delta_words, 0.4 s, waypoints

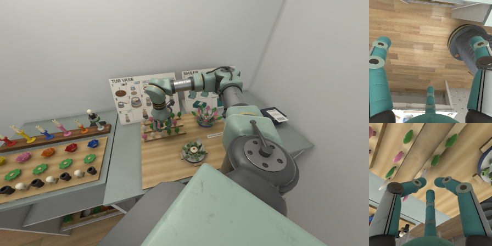R -117 494 463, -2 100 3, 40 4 -91, 19, tips 0 -18 147, 15 8 147, -15 8 147. L -620 272 -7, 0 100 0, 63 0 78, 142, tips 0 82 147, 71 -41 147, -71 -41 147. Base. Head -51 45. Camera 612, 0 70 71, 100 0 0

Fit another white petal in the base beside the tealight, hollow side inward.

R left 17 down 21 away 5 tipaway 1 cw 9t500500500i500500500m500500500 L right 1 tipaway 0 B500500500
